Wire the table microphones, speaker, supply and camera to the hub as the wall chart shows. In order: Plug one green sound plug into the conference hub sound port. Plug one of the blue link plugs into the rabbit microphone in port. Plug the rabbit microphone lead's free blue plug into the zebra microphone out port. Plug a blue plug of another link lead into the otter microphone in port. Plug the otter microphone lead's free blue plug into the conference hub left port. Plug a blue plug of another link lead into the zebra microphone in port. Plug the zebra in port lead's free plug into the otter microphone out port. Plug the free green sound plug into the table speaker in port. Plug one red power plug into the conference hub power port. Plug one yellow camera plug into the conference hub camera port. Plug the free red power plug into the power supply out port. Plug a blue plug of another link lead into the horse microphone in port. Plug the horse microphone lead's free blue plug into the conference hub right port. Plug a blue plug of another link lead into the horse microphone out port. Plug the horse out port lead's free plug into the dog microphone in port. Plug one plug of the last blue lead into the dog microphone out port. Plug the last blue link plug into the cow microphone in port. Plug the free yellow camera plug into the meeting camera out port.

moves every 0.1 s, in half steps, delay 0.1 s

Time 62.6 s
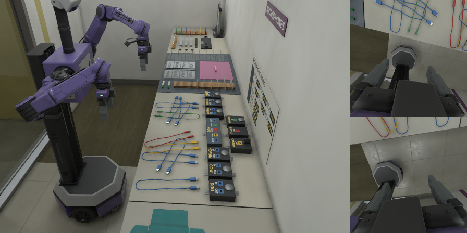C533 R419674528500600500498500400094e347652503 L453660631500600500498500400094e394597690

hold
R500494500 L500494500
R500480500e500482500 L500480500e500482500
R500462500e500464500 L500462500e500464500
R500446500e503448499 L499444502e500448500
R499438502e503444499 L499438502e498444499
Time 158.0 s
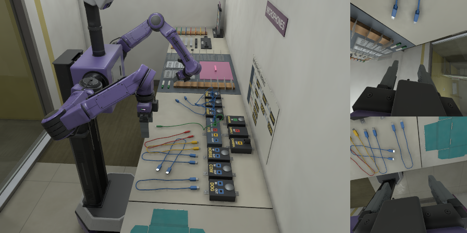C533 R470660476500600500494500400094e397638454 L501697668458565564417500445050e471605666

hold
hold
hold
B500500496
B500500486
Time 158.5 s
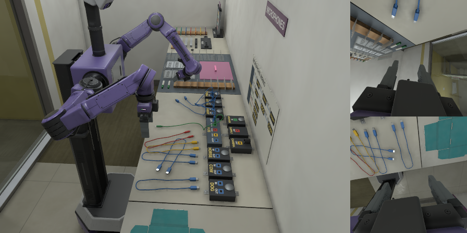C533 R470660476500600500493500400094e396638454 L502697668458565564417500445050e471605665

B500500471
R497500498 B500500456
L501498496 B500500443
B500500434
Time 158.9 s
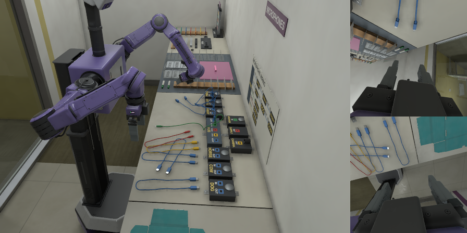C533 R456660467500600500482500402094e380638454 L510697655466565568411500455050e480605655

R497500498 B500500428
L501500498500502500500 B500500426
L500500500 B500500428
B500500433
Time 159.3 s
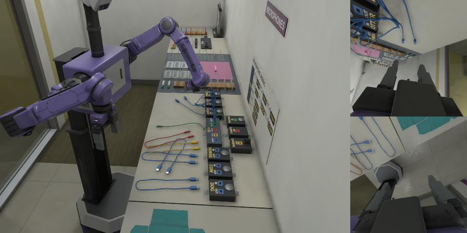C533 R428660456500600500461500408094e351638459 L522697627482564574403500476050e492605634

L499500502500500500500 B500500441
B500500451
B500500465
R503498502 B500500480
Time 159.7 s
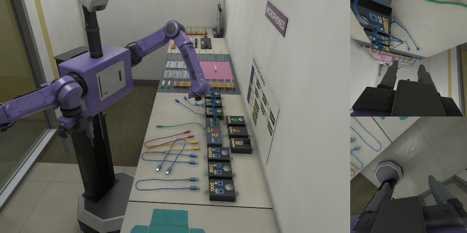C533 R408660451500600500448500415094e333638467 L526696607493564576400500491050e498605619

L501500503
R506500502 L501500506
hold
hold
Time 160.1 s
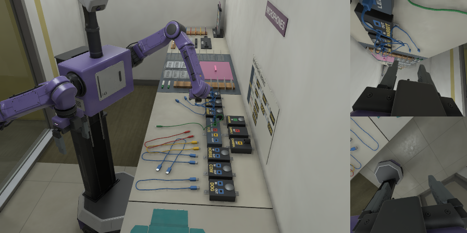C533 R407660452500600500447500415094e332638467 L526696606494564576400500492050e498605618

hold
hold
L494502513500496500500
L488506533502492501500
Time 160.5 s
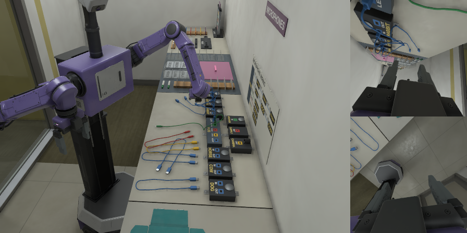C533 R407660451500600500447500415094e332638467 L526696606494564576400500491050e498605618

L473510566503484502500
L461514599503476502500e502490566
L449518625505470503500e501490582
L442520639507466504500e499494593
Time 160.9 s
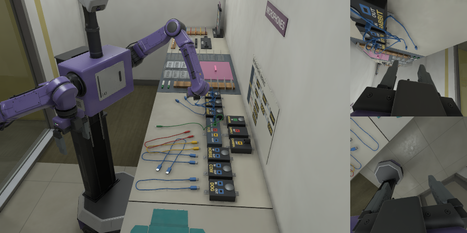C533 R407660451500600500447500415094e332638467 L521699620484563576402500480050e498603627

L440522647510466507500e496498590
L438524649513464506500e494502589
L437536650513466506500e497516582
L438554649516466505500e507532574
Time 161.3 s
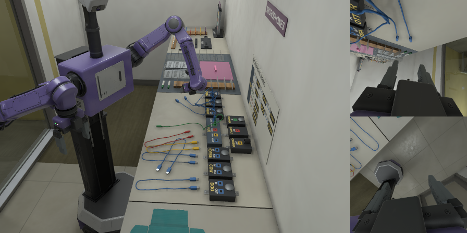C533 R407660451500600500447500415094e332638467 L511703645467558575408498461050e498603642

L443582635516470505500e521558559
L451602619516474505500e533578545
L465596587512482503500
L478574555
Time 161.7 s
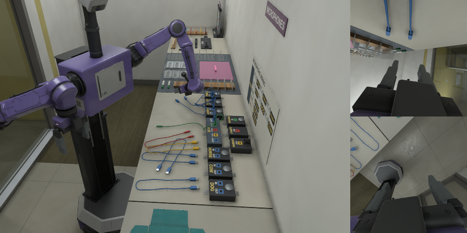C533 R407660452500600500447500415094e332638467 L502717665453550573416499446050e502614650

L490542527503496499500
hold
hold
hold
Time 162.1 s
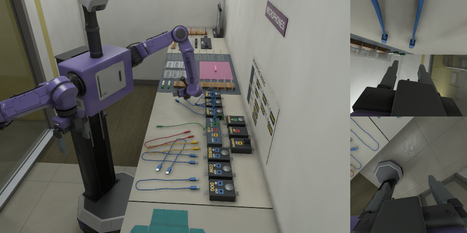C533 R407660451500600500447500415094e332638467 L501723668452549573417500445050e504618651

hold
L502526501500498500480
L502548501
L502562501e520556492
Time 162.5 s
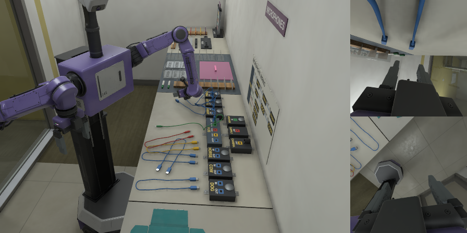C533 R407660451500600500447500415094e332638467 L501726668452549572417500444030e505621650

L502558501e516550494
L502546501e511542498
L500532500
L500518500
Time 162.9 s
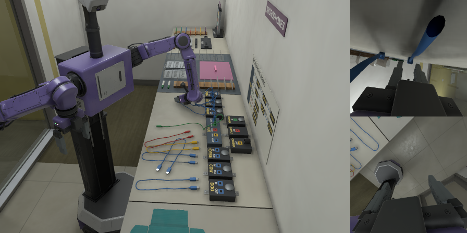C533 R407660452500600500447500415094e332638467 L501734669451549572417500444030e507629649

hold
hold
hold
L500500500500500500470
hold
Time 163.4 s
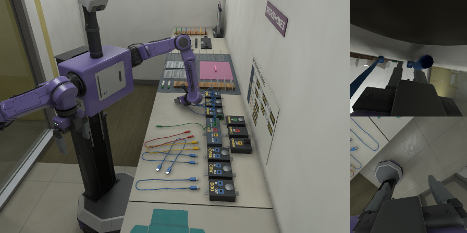C533 R407660451500600500447500415094e332638467 L502735668452549572417500444030e507629649

hold
hold
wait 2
L500488500
L500474500
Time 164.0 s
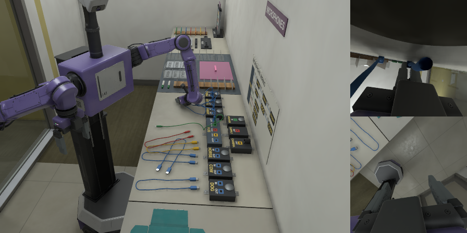C533 R407660451500600500447500415094e332638467 L502735668451549572417500444011e507629649

L500446500
L500418500e475432517
L503394502497500501500e460412529
L508384505490502501500e446404539
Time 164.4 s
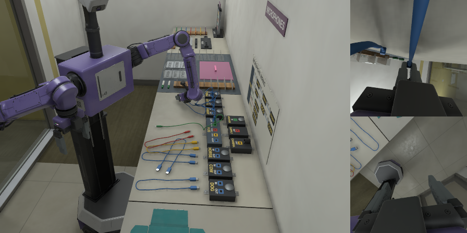C533 R407660451500600500447500415094e332638467 L502726668452550572417500444011e503619652

L523396513477504499500e432410560
L537418520463504498500e419430583
L556450527443508496500e413454596
L572478535431512493500e417470589
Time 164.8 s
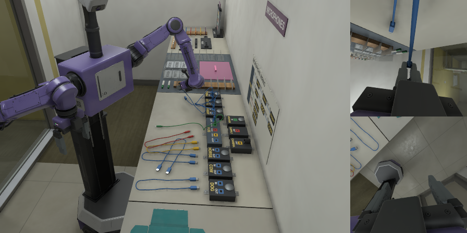C533 R407660451500600500447500415094e332638467 L506710670454561565416493446011e491606664

L583494538421516489500e427480572
L586502537418520487500e449478538
L590502535418522482500e466476511
L592500534419524478500e484484502
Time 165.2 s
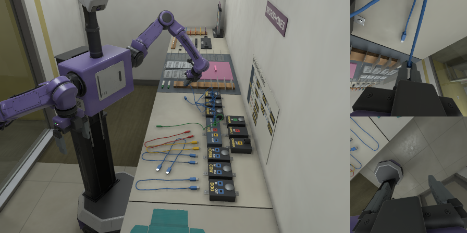C533 R407660452500600500447500415094e332638467 L519709676462586534411476461011e481603673

L596496536419524473500e493502510
L596496536422526470500e499524523
L595496538422526466500e506550538
L597500535425526465500e511578548
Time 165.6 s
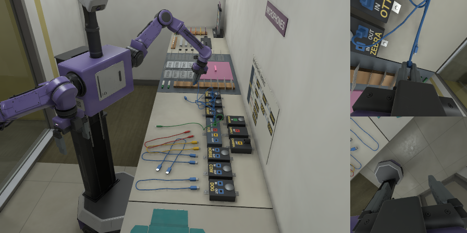C533 R407660451500600500447500415094e332638467 L534708682477597495404476484011e481605676

L602514531429524466500e526612548
L602528524437520468500e538638537
L582536518454514475500
L554536512472508484500
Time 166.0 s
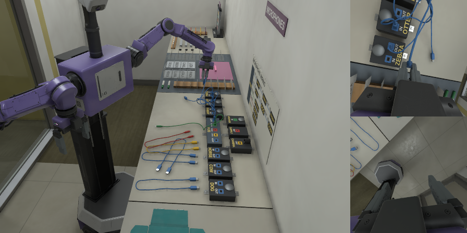C533 R407660452500600500447500415094e332638467 L551710686491591460400492504011e487625682

L536532507485504490500e519576500
L527530503492502495500e521562490
L527528503493500496500e524556482
L526528505495500497500
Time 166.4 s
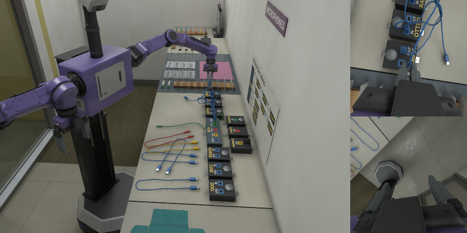C533 R407660452500600500447500415094e332639467 L558716688495587452400499507011e490637682

L524530504
L519528500
hold
L504510498
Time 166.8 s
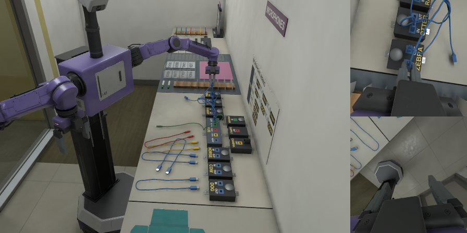C533 R407660452500600500447500415094e332638467 L562720688496587450400500507011e495644677

hold
hold
hold
hold
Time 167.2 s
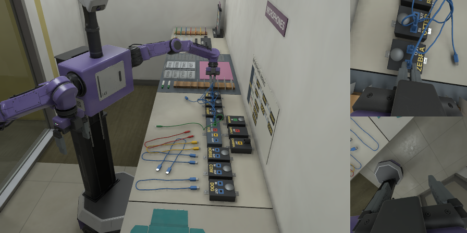C533 R407660452500600500447500415094e332638467 L562721688497587450400500507011e495645677

hold
hold
hold
hold
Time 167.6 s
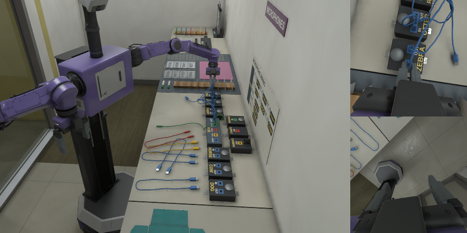C533 R407660451500600500447500415094e332638467 L562721688496587450400500507011e495645677

hold
hold
hold
hold
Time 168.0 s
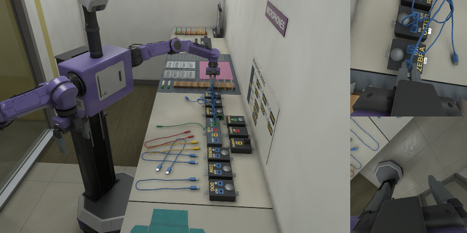C533 R407660452500600500447500415094e332638467 L562721688496587450400500507011e495645677

L498504499
L497510501501500498500
L497514501
L499516502
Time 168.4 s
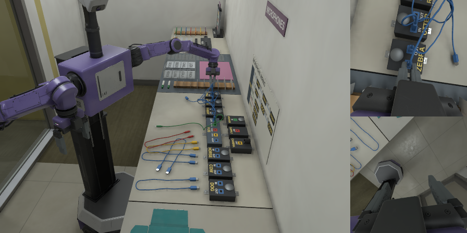C533 R407660451500600500447500415094e332638467 L562722688497587450400500507011e495645677

L499516502
L500514500
L501510498
hold
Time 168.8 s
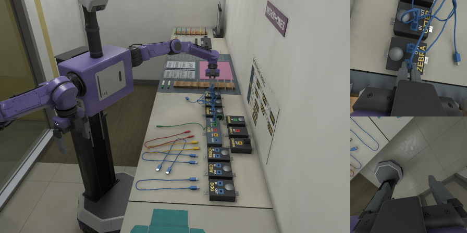C533 R407660452500600500447500415094e332638467 L562724688497587450400501507011e495646676

hold
hold
hold
R500502500
R500510500e500510500 L500500500e497500505
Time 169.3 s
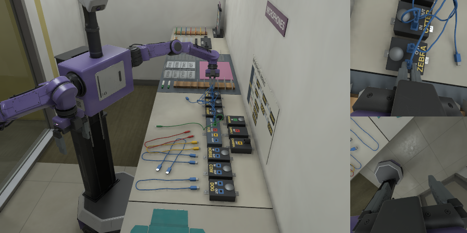C533 R407660451500600500447500415094e332638467 L562724688497587450400501507011e496646676

R500520500e500522500 Le493502510
R500530500e501534498 Le488506514
R500536500e501540498 Le486512515
R502540501e500540500 Le485514516
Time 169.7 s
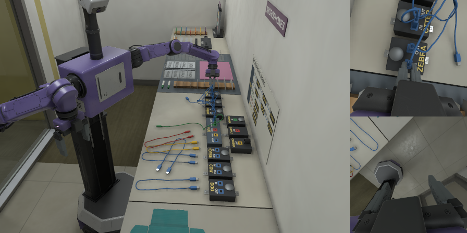C533 R407663451500600500447500415094e332643467 L562724688497587451400501507011e494647678

R502538501e500536500 L500502500e486516515
R500530500e500530500 Le489514510
hold
hold
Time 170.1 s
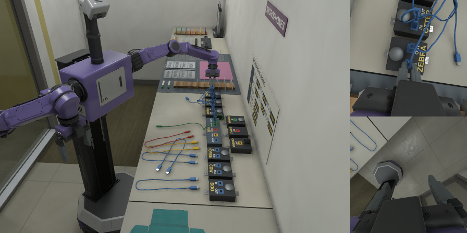C533 R407669451500600500447500415094e332648467 L562724688497587451400501507011e492650680

hold
hold
L499518502502500501500
L499534502
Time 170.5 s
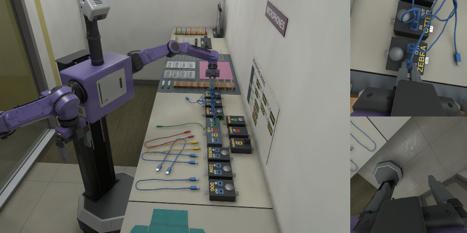C533 R407669451500600500447500415094e332648467 L562725688497587450400501507011e492650680

L499542504
L500544507
R505500503 L500544507
L500542507
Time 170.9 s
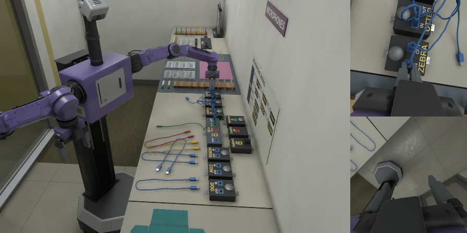C533 R406670451501600500447501415094e332648467 L562727688498586450400501507011e495654677

hold
L500540507
L499530504
L501518503
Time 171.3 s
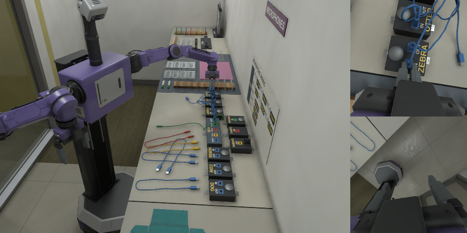C533 R406670451501600500447501415094e332648467 L562727688498586449400502506011e495654677

L499508502
L500500500
hold
L499498502
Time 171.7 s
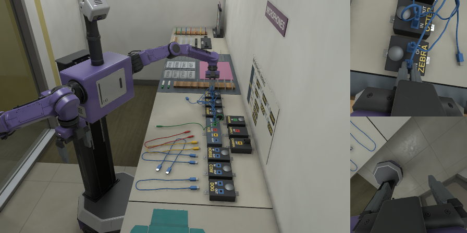C533 R407670452500600500447500415094e332648467 L562727688497587450400500507011e493651679

hold
hold
hold
hold
L499508502
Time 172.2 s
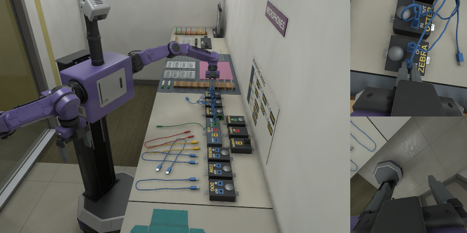C533 R407670451500600500447500415094e332648467 L562727688497587451400500507011e493651679

L498516503
L498526506
L500534507
L499540509
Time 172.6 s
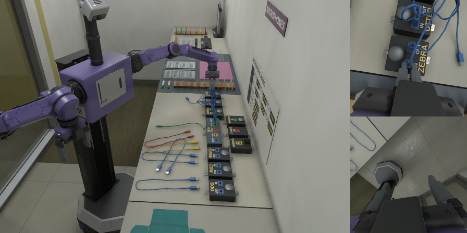C533 R407670451500600500447500415094e332648467 L562727688498586449400502506011e494653678

L499544509
hold
hold
L500532507
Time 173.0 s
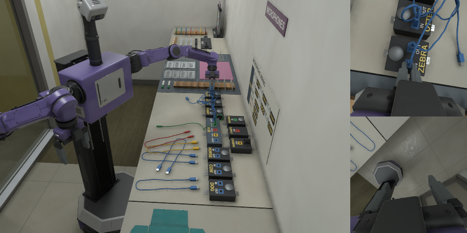C533 R406670450501600500447501415094e332648467 L562727688499586449400502506011e495655677

L499518504
L499508502
L500500500
hold
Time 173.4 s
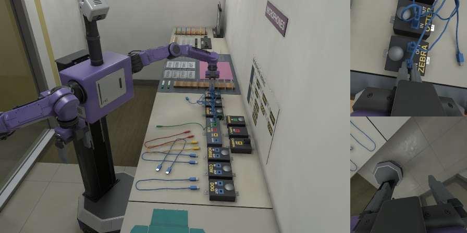C533 R407670451500600500447500415094e332648467 L562727688497586450400501507011e493652679

L499498502
hold
hold
hold
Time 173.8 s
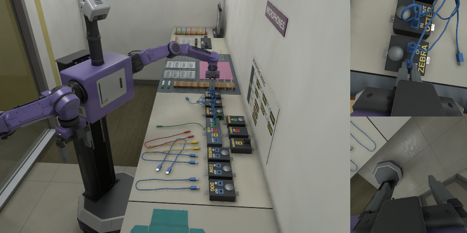C533 R407670451500600500447500415094e332648467 L562727688497587451400500507011e493651679

hold
L499498502502500501517
hold
hold
hold
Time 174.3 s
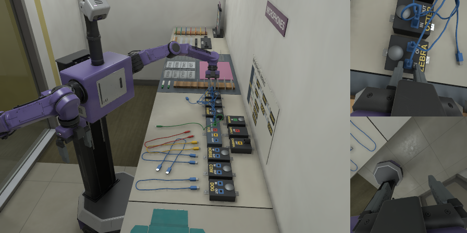C533 R407670452500600500447500415094e332648467 L562727688497587451400500507028e493651679

L501494503
L501484510
L496464517
L490446522503500499500
